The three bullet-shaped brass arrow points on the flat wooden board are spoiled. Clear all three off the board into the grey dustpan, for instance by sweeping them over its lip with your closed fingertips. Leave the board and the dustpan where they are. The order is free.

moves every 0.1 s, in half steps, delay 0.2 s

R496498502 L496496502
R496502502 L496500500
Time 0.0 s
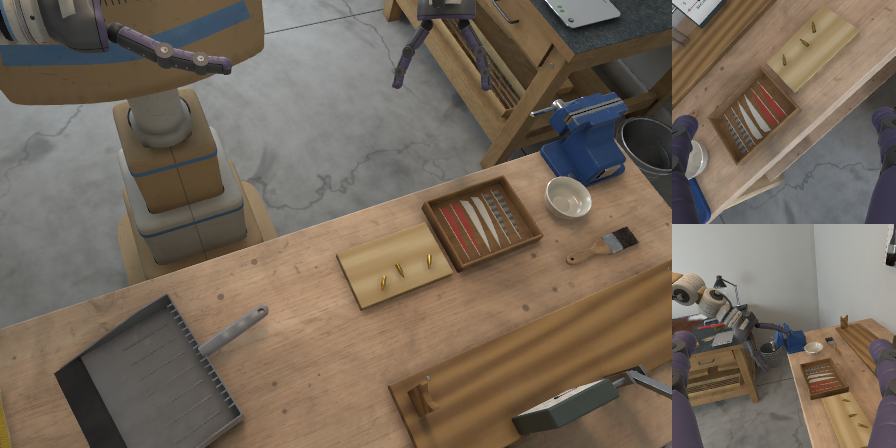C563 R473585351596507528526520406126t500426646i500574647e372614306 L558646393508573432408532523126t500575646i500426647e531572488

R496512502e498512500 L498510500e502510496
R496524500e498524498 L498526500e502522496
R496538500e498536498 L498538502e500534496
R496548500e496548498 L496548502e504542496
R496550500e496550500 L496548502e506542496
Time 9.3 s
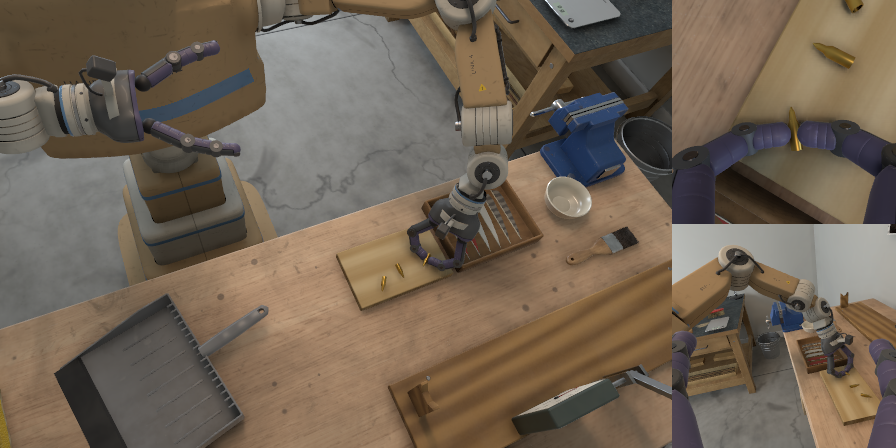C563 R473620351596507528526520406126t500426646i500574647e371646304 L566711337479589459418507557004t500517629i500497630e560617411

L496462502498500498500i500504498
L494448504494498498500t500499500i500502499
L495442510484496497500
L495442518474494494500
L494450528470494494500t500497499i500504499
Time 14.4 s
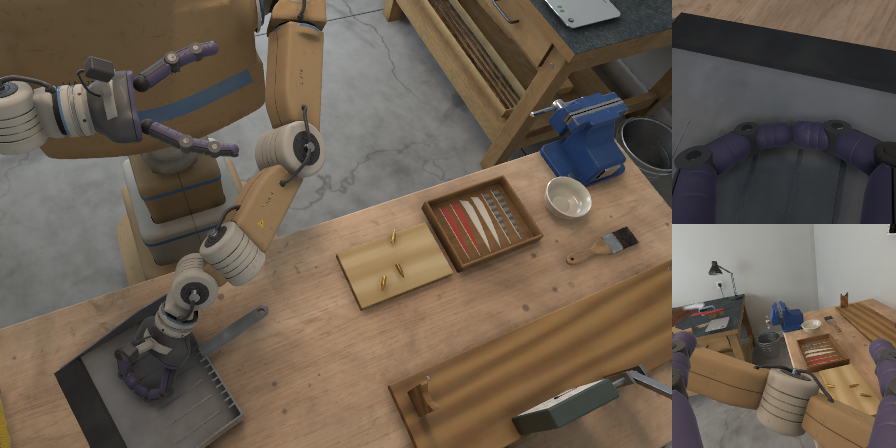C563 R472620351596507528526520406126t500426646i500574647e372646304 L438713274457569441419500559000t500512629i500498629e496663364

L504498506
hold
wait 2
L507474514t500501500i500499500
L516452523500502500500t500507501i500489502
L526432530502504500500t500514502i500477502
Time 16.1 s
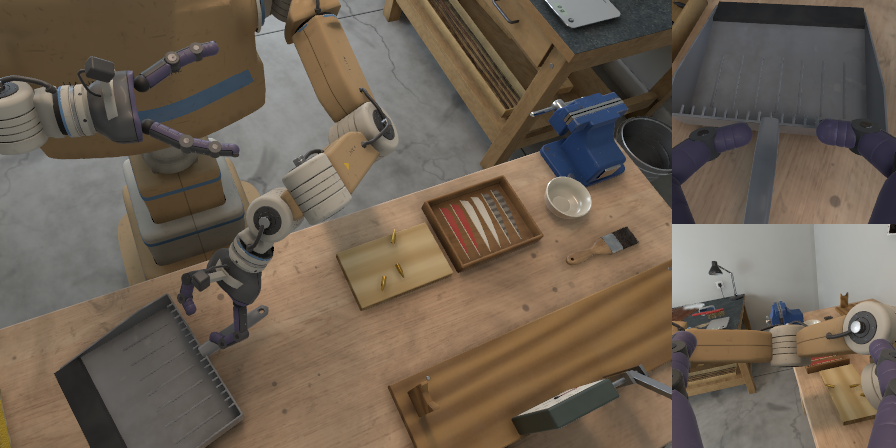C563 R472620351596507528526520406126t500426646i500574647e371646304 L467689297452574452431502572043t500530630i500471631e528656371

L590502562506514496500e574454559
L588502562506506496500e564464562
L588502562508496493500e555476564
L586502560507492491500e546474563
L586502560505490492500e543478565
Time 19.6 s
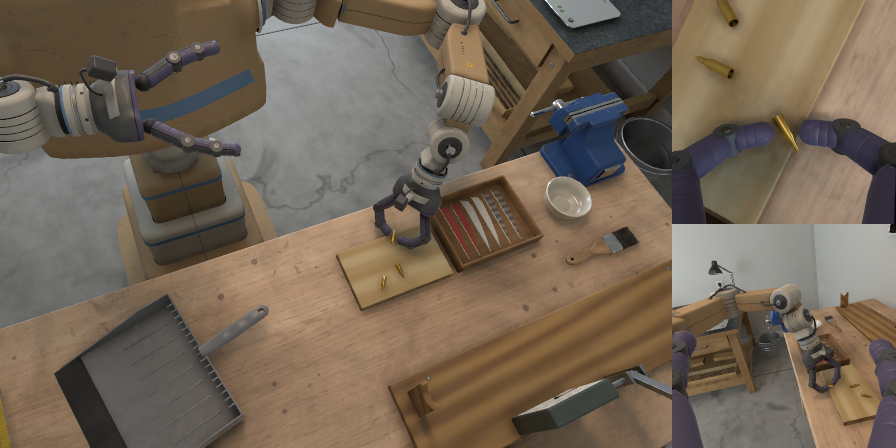C563 R473620351596507528526520406126t500426646i500574647e371646304 L549710348477589460422507562016t500518631i500486631e566643430

Li500505500
Li500505500
Lt500497500i500501499
Lt500494499i500504497
Lt500493500i500503500
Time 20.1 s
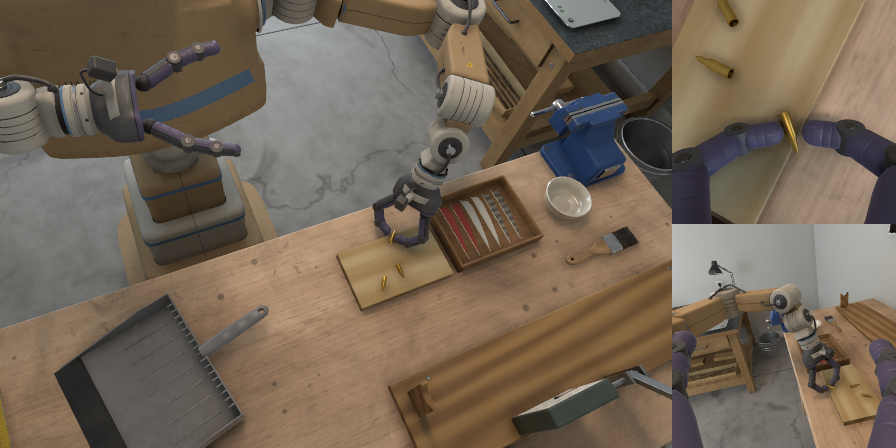C563 R473620351596507528526520406126t500426646i500574647e371646304 L549710348477589460422507562012t500521630i500493631e566643430

Lt500494501
Lt500498501
L496498500t500499499i500502498
Lt500498498i500505496
L496498500
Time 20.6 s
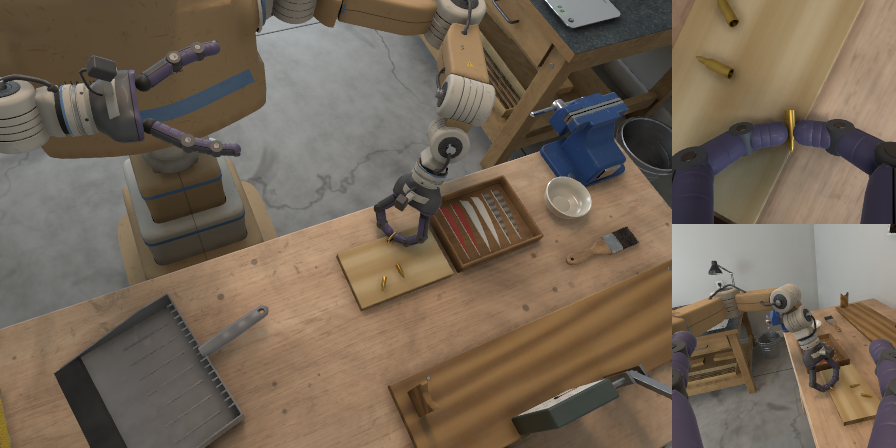C563 R473620351596507528526520406126t500426646i500574647e371646304 L549710348477589460422507562003t500514631i500495631e566643430

L496488502t500496499i500506497
L496476502
L494462500
L488450495502502500500t500497499i500504498
L469440484502508502500
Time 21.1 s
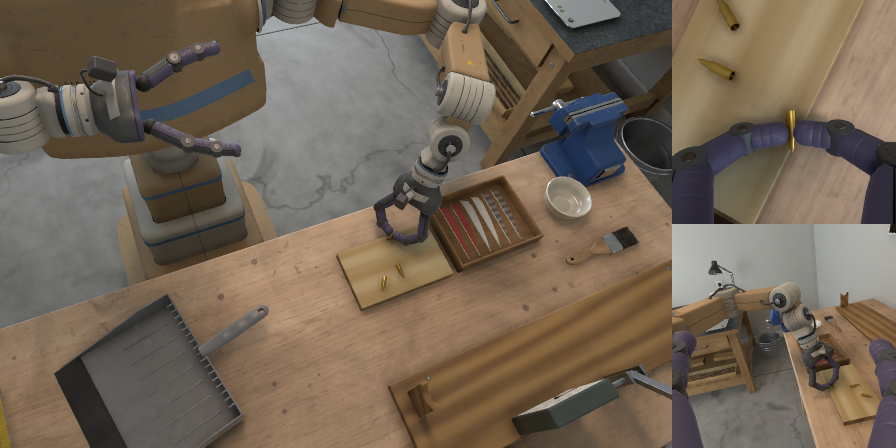C563 R473620351596507528526520406126t500426646i500574647e371646304 L548708348477589460422507562003t500514630i500495630e566642430

L450436471500512504500e499472452
L431450459500512504500e494468442
L416464450500514504500e491470428
L410480448502514504500e483480421
L408488446500514504500e480488419
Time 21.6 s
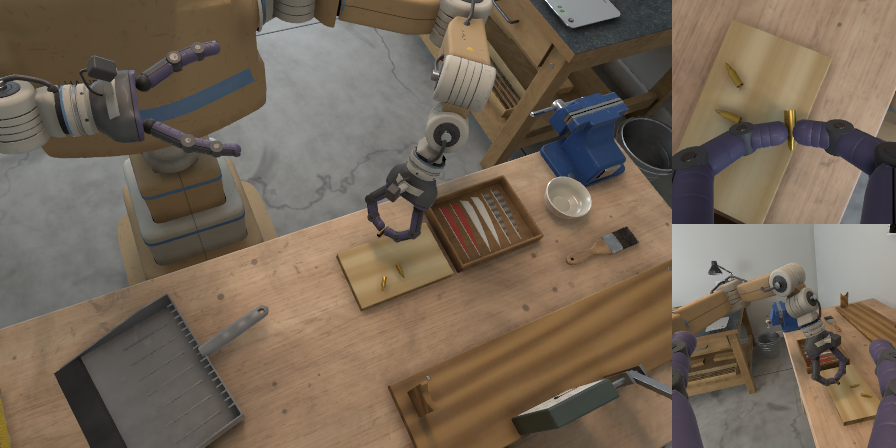C563 R473620351596507528526520406126t500426646i500574647e371646304 L539695343472588463426505567003t500514631i500495631e565636421

L408492446500514504500
L410494446500514504500
L408492446500514504500
L408492446498514504500
L410492446498510504500
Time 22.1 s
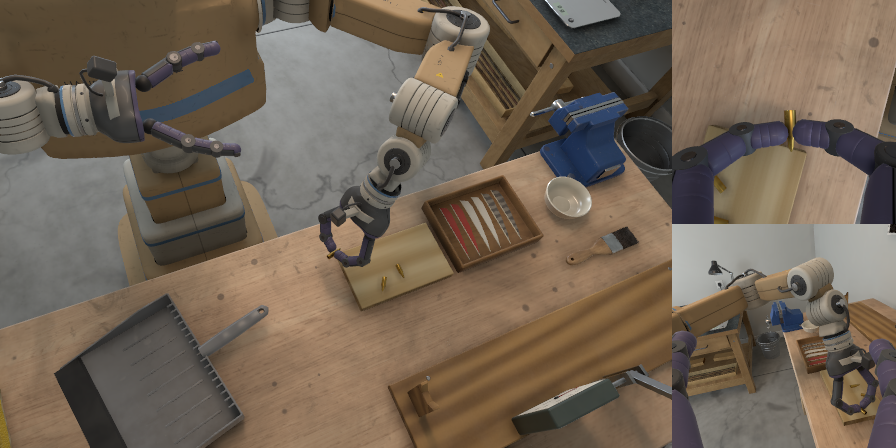C563 R473620351596507528526520406126t500426646i500574647e372646304 L515692328465588468435502576003t500514631i500495631e559633401

L410492448498508504500
L410492448498504504500e443490434
L412492448496498504500e442500440
L410494448496496502500
L408494448496494502500
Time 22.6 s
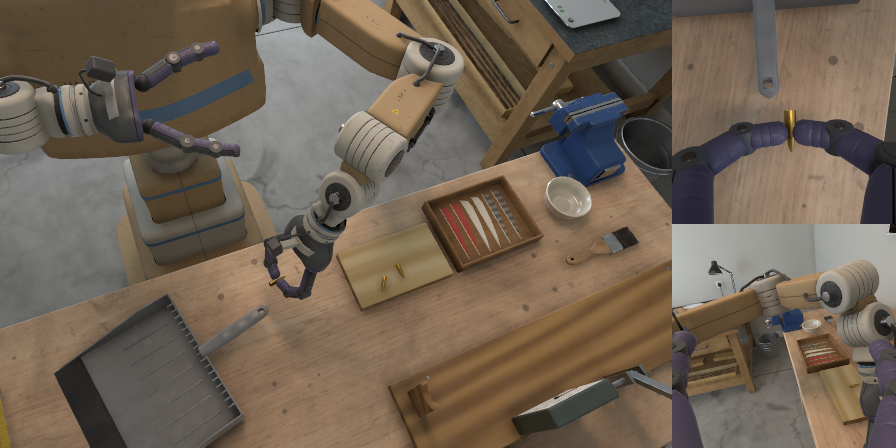C563 R473620351596507528526520406126t500426646i500574647e372646304 L491691314459586471443500582003t500514631i500495631e545632381

L408492448496494504500i500505497
L412492450494494504500t500497498
L412494450490490507500i500506496
L410496448489484509500t500496498e428530467
L416506448487480511500e432550475
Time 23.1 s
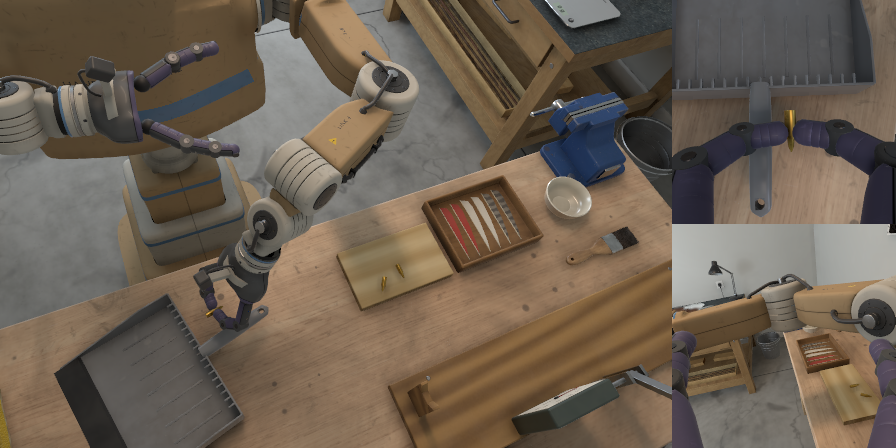C563 R472620351596507528526520406126t500426646i500574647e371646304 L467690299457584468439500579003t500514631i500495631e526633367

L418522449487480513500e435562482
L430542451485480513500e439574490
L441558454485480511500e442586500
L455566463487482511500e450586507
L470564472489484509500e463572513
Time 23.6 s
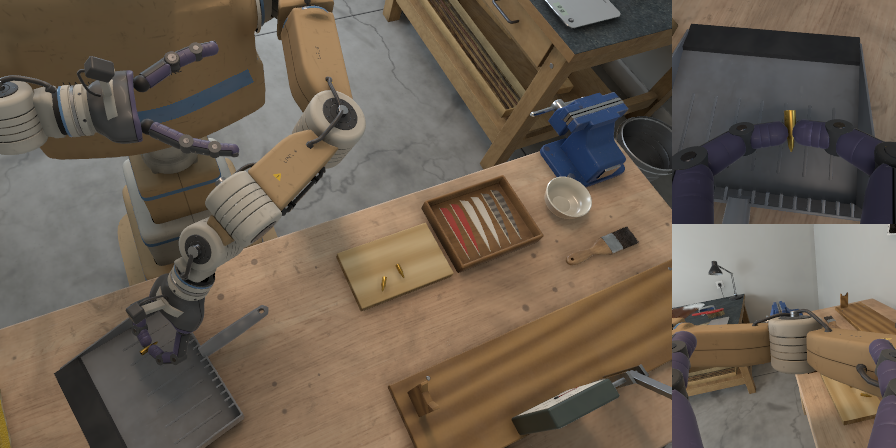C563 R472620351596507528526520406126t500426646i500574647e372646304 L444694285456576453427500569003t500514631i500495631e508645361

L482558477490488507500e469554512
L491546485
L495530492496496502500
L498518496t500497498
L500508500t500498498i500504497
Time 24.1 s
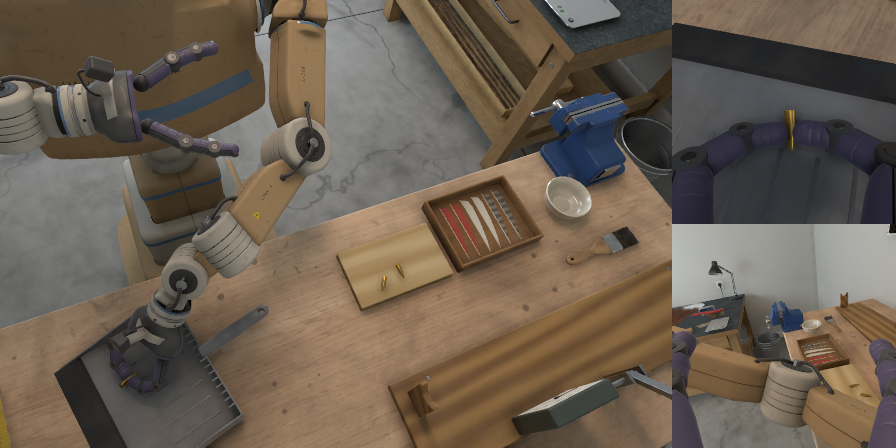C563 R472620351596507528526520406126t500426646i500574647e372646304 L436709277457569443420500560003t500514631i500495631e497660363

Lt500498499
hold
hold
L502494504t500499499i500502499
L502492506t500500499i500500501
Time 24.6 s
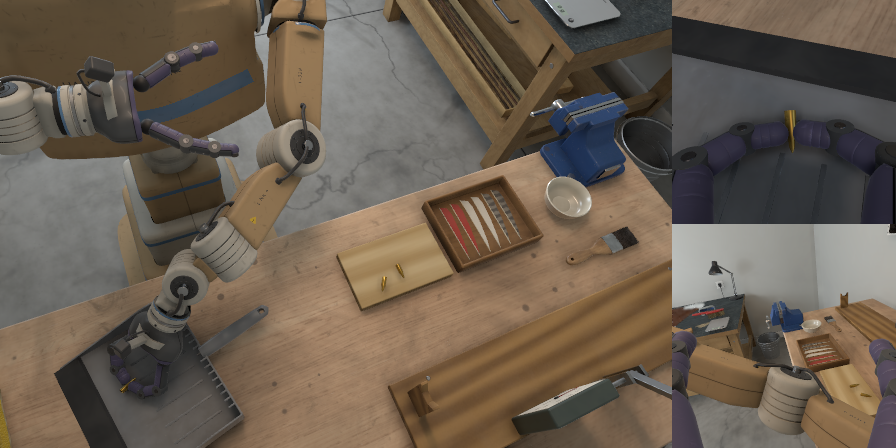C563 R472620351596507528526520406126t500426646i500574647e372646304 L435713276457569441419500559003t500514631i500495630e496662364

L502490506t500502500i500498500
L502490506t500505500i500495500
L505482510t500510500i500486500
L507472514t500517501i500477500
L515456519500502498500t500511500
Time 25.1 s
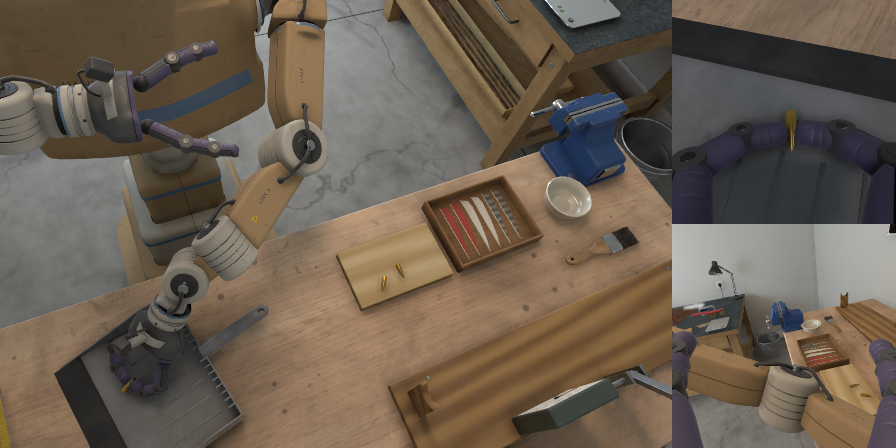C563 R472620351596507528526520406126t500426646i500574647e372646304 L435712276457568441419500559006t500516630i500494630e497662364

L522444525500504498500t500506501
L536432534502508498500e538488501
L549424543504510498500e542484501
L567432547506514496500t500500499e550478505
L580448549506516496500e559474508
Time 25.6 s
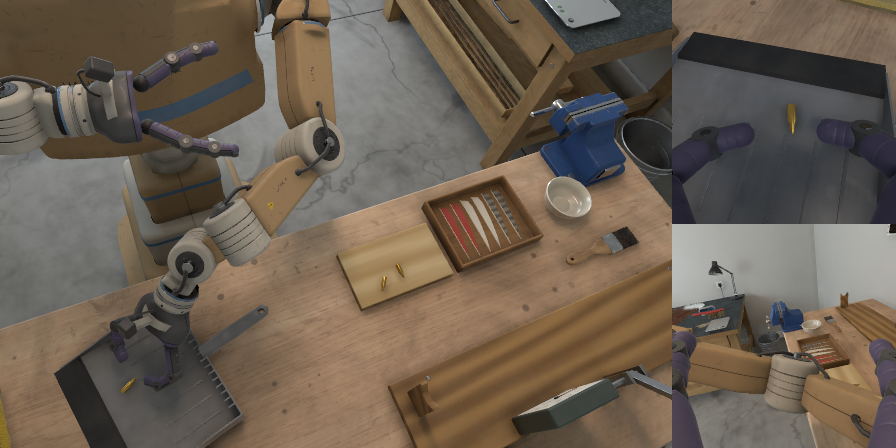C563 R472620351596507528526520406126t500426646i500574647e372646304 L439702280457569442420501560042t500530631i500472630e505660364

L592468550508518495500
L597488547508518493500e572480523
L599498545506516494500e578470527
L601502545508516495500e585460536
L601502545508518495500e577454539
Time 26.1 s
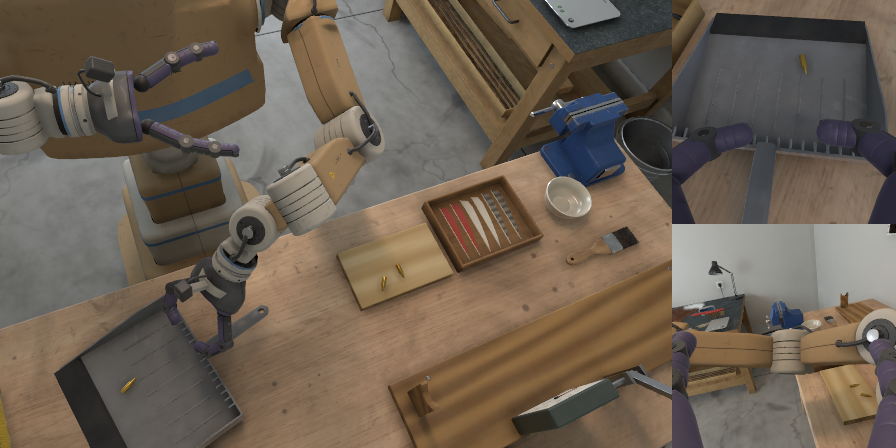C563 R472620351596507528526520406126t500426646i500574647e371646304 L462689293452573452430502571043t500530630i500471630e522656368

L601502545506516496500e571452541
L599502545506506494500e565456546
L599502545507494491500e558464550
L597502545507488489500e549470549
L595502546505488490500e543478549
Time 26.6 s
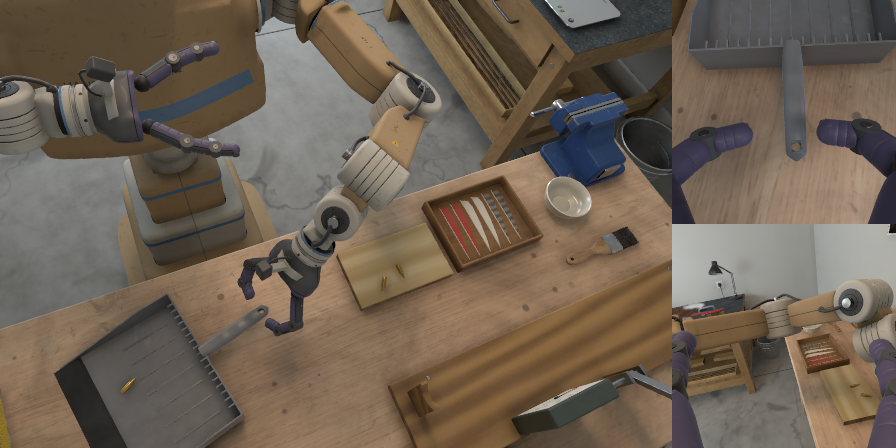C563 R472620351596507528526520406126t500426646i500574647e371646304 L486690303450577461439501579043t500530630i500471630e543646379

L595504546505488490500e539478549
L595502546507486489500e533476550
L595502546507486489500e529476546
L595502544505486490500e525480548
L593506542505486490500e521480545
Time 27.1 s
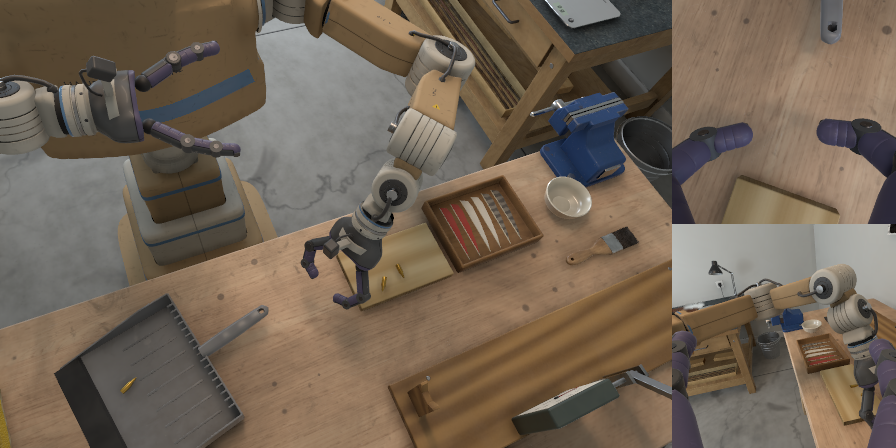C563 R473620351596507528526520406126t500426646i500574647e371646304 L515692315463584460430503572043t500530630i500471630e556639394

L589512540505488492500e517486539
L574522531504490494500
L558534522502494494500
L531540510502496496500
L510538499
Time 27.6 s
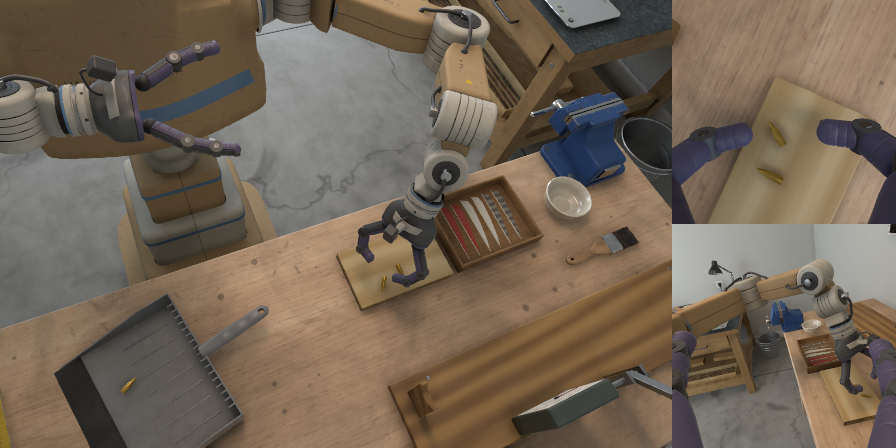C563 R473620351596507528526520406126t500426646i500574647e372646304 L540696325474588460423506563043t500530630i500471630e562636407

L500522498
hold
hold
hold
hold
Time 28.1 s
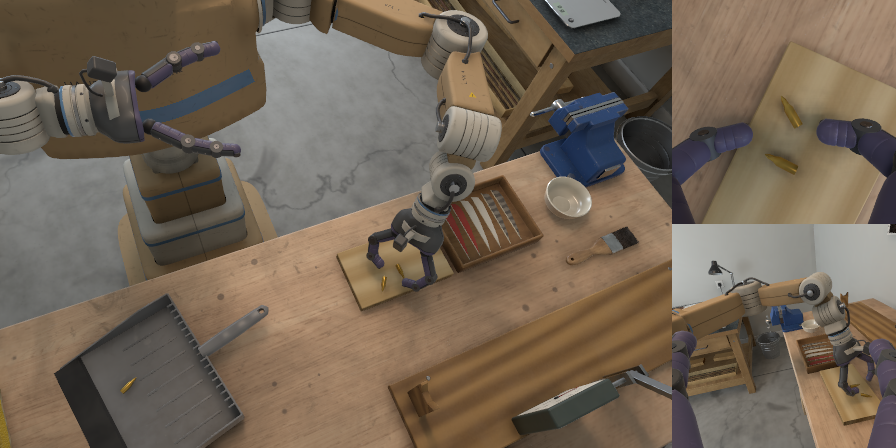C563 R473620351596507528526520406126t500426646i500574647e371646304 L545704326476589460422506562043t500530630i500471630e562639408

L496496500
L492496499
L492496499
hold
hold
L496498500t500497500i500501500
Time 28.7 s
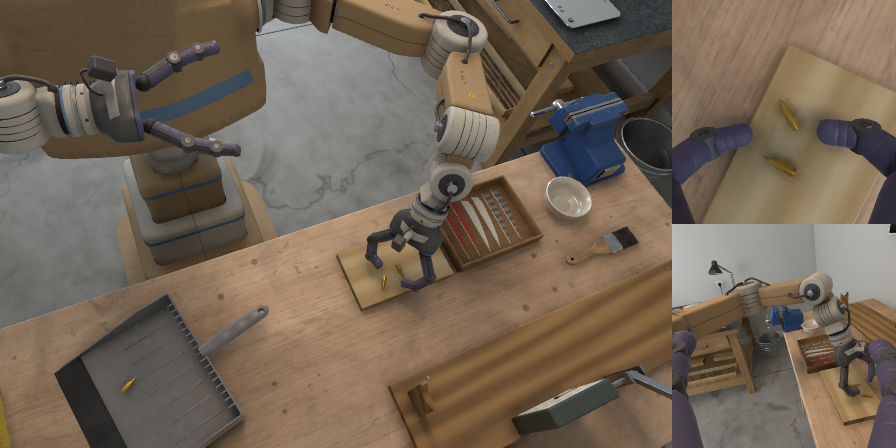C563 R473620351596507528526520406126t500426646i500574647e372646304 L544704326476589460422507562043t500530630i500471630e562639407

L494510498t500494500i500505500
L492522497t500494500
L492526497502500498500i500505500
L492522497t500497500i500505500
L492516499i500505500
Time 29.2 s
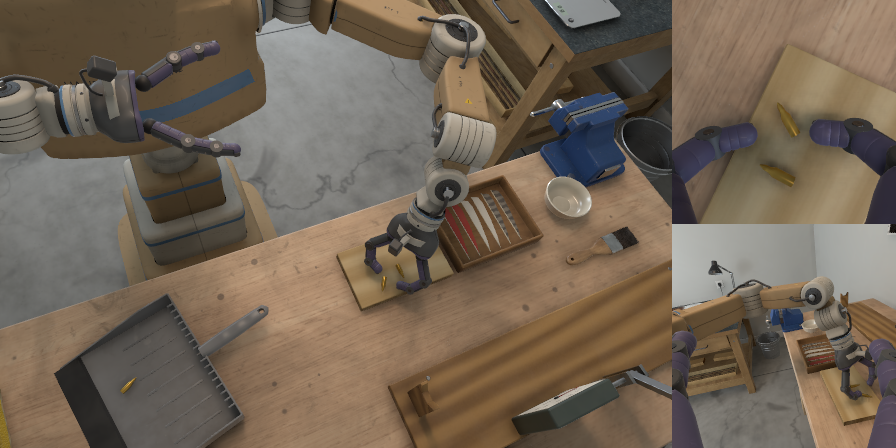C563 R473620351596507528526520406126t500426646i500574647e371646304 L544707325476589461422506562034t500525630i500475630e561640407

L494510500t500503500i500505500
L498504500i500505500
Li500505500
Li500505500
Li500505500
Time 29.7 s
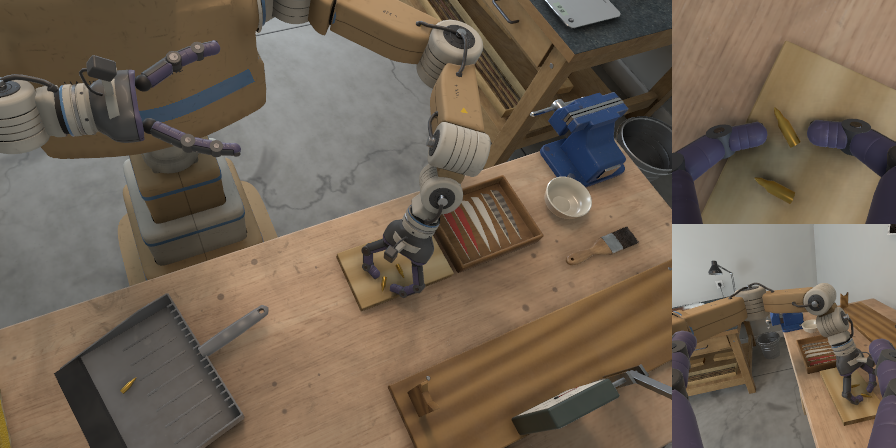C563 R473620351596507528526520406126t500426646i500574647e372646304 L543711324477589461422507562027t500524629i500481630e561642405

Li500505500
Li500505500
Li500505500
Li500505500
Li500505500
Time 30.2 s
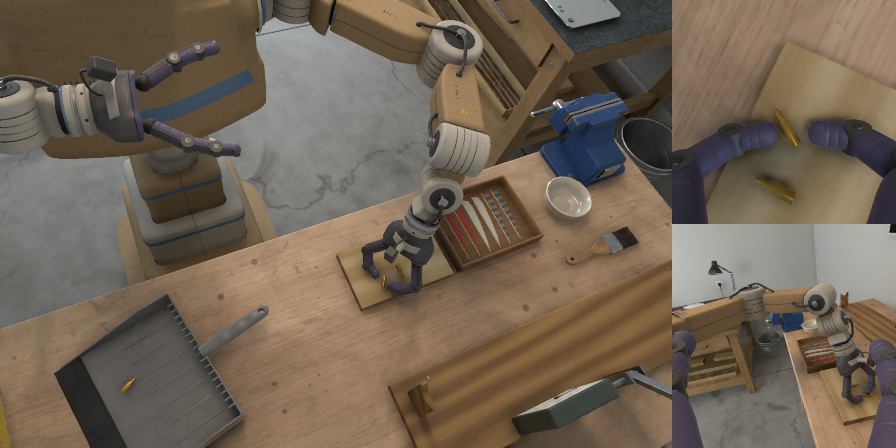C563 R473620351596507528526520406126t500426646i500574647e372646304 L543711324477589461422507562019t500524629i500488630e561642405

Li500505500
Lt500496501i500501499
Lt500493500i500504497
Lt500493500i500504497
hold
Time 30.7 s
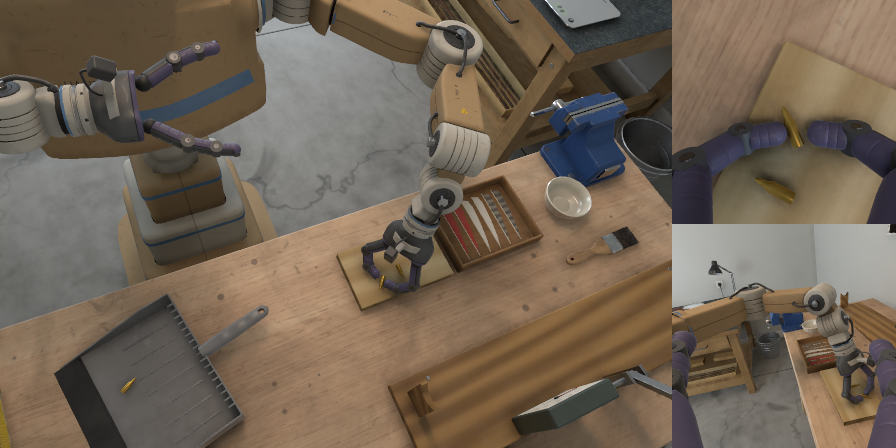C563 R473620351596507528526520406126t500426646i500574647e372646304 L543711324476589461422506562012t500523629i500494630e561642405

L498498500t500497500i500503499
Lt500497500i500503500
hold
L498490502t500497500i500504499
L496480502i500505499
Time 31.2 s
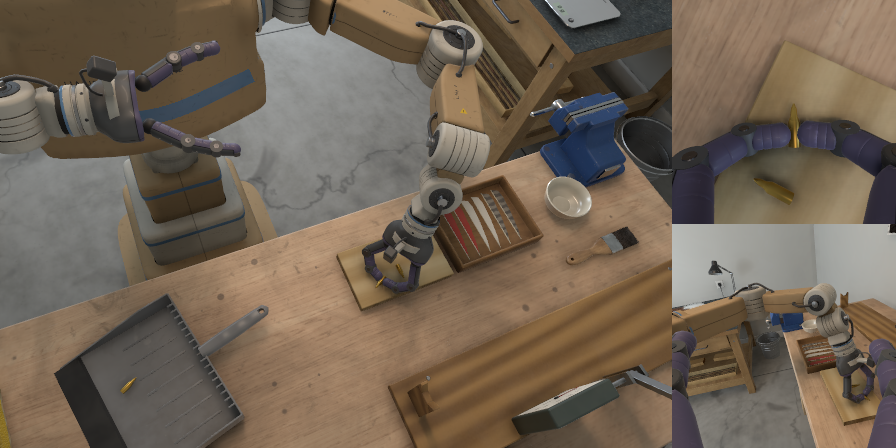C563 R473620351596507528526520406126t500426646i500574647e372646304 L543711324477589461422507562004t500517629i500497629e561642405

L494464498500502500500
L486450497500504502500i500504499
L467436488500510504500i500503498
L448432479500514504500
L428444469500518504500
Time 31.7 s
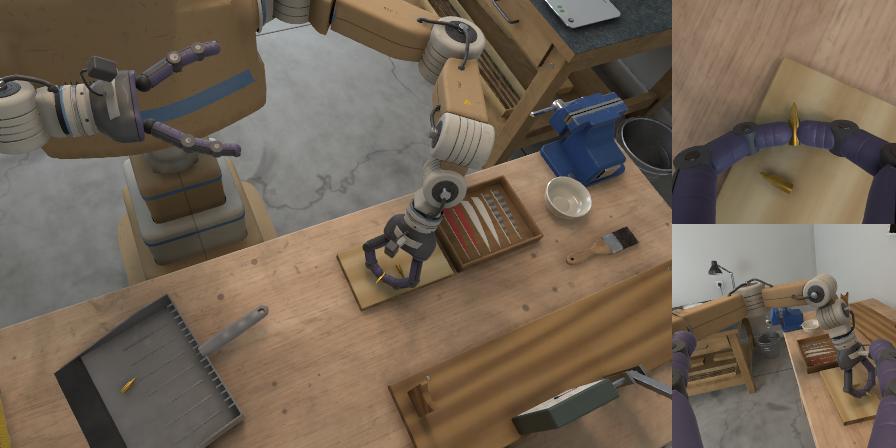C563 R473620351596507528526520406126t500426646i500574647e372646304 L541703324475589462423506564003t500517630i500497631e561640405

L413464464500518504500e470480440
L405480460500518504500e464486436
L403488461500518506500e458490437
L401492459500518506500
L401494459500516504500
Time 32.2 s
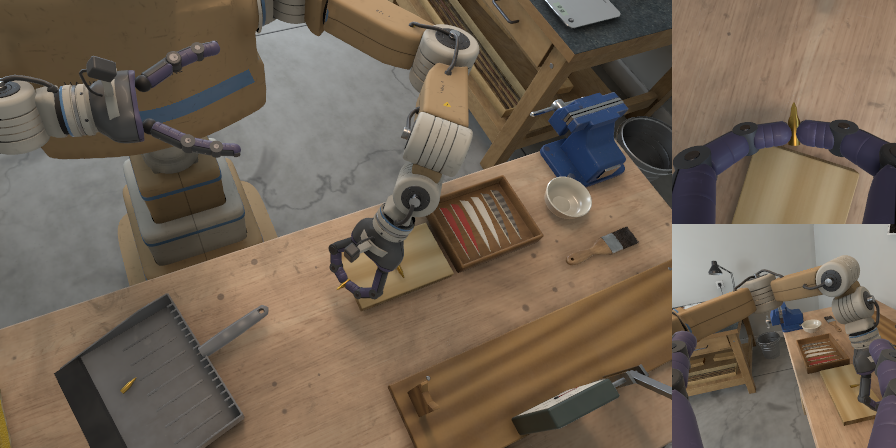C563 R473620351596507528526520406126t500426646i500574647e372646304 L520693315466588467434503575003t500517630i500497630e554634392

L403496461500512504500
L401492461498506504500
L403492461496500504500
L405494462496496504500
L403494461496496504500
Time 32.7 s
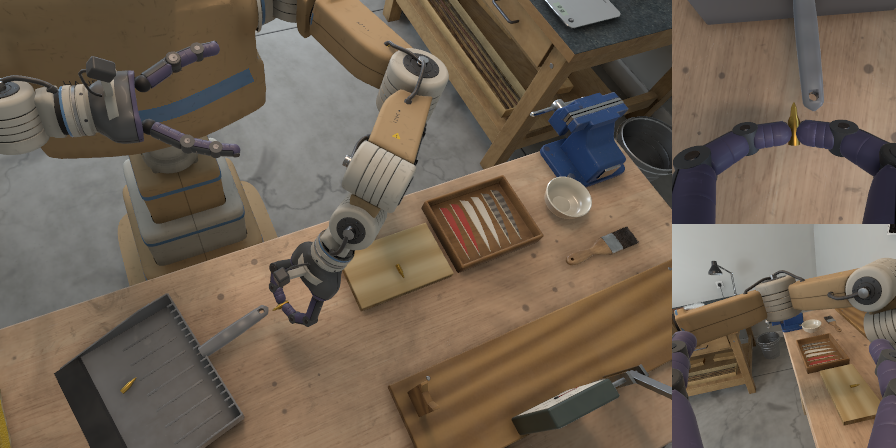C563 R472620351596507528526520406126t500426646i500574647e371646304 L494692304459587471442500582003t500517630i500497630e540633376

L403494461496496504500
L401494463496496504500
L403496463494494506500e430498469
L407504462491494509500i500505497
L409514460489494511500t500496499i500506496
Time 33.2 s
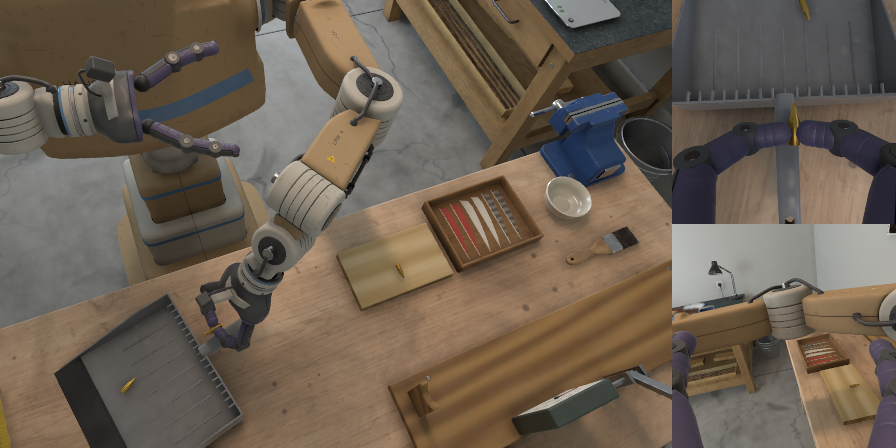C563 R472620351596507528526520406126t500426646i500574647e371646304 L468691293457584468440499580003t500517630i500497630e522634365

L417534462489494513500i500507496
L429552465489494513500
L448562471489494511500
L460566477489494509500i500507495
L477556484492496507500
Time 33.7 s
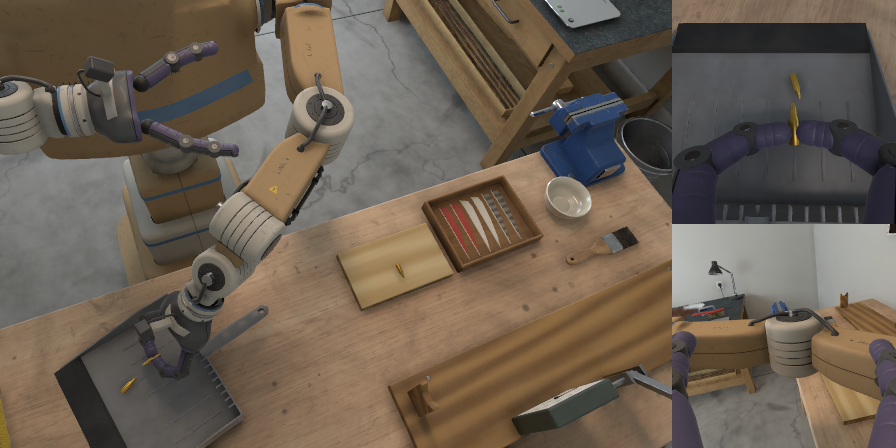C563 R472620351596507528526520406126t500426646i500574647e372646304 L446700282450577459436499577003t500517631i500497631e506640360

L487544489494498504500
L494530494i500506496
L496518498t500497499i500505497
L498506502
hold
